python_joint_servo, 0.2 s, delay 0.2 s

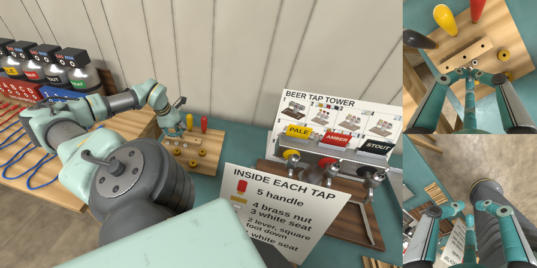R joints 116 54 -93 118 -110 123 31, 395 -258 371, 0 0 -100, -99 14 0, 24, tips 0 -20 147, 17 10 147, -17 10 146. L joints 111 126 -118 107 -128 76 -74, 197 656 104, 31 12 -94, 76 -63 17, 3, tips 0 11 147, 8 -4 147, -8 -5 147. Torso joints 386. Base. Head 67 44. Camera 55 77 664, 28 66 -70, 92 -40 0
right.servo_j([2.023, 0.946, -1.615, 2.062, -1.925, 2.147, 0.542])
right.gripper.move(0.024)
right.move_thumb(0.000, -0.020, 0.147)
right.move_index(0.017, 0.010, 0.147)
right.move_middle(-0.017, 0.010, 0.146)
left.servo_j([1.936, 2.199, -2.060, 1.868, -2.237, 1.323, -1.294])
left.gripper.move(0.003)
left.move_thumb(0.000, 0.011, 0.147)
left.move_index(0.008, -0.004, 0.147)
left.move_middle(-0.008, -0.005, 0.147)
torso.move(0.386)
base.move(0.000, 0.000, 0.000)
head.move(1.162, 0.770)

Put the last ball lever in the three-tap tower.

right.servo_j([2.024, 0.948, -1.614, 2.065, -1.925, 2.147, 0.543])
right.gripper.move(0.023)
right.move_index(0.016, 0.010, 0.146)
left.servo_j([1.980, 2.100, -2.170, 1.783, -2.243, 1.377, -1.180])
left.gripper.move(0.000)
left.move_thumb(0.000, 0.004, 0.143)
left.move_index(0.000, 0.001, 0.142)
left.move_middle(0.000, 0.000, 0.142)
base.move(0.000, 0.000, -0.001)
head.move(1.160, 0.770)
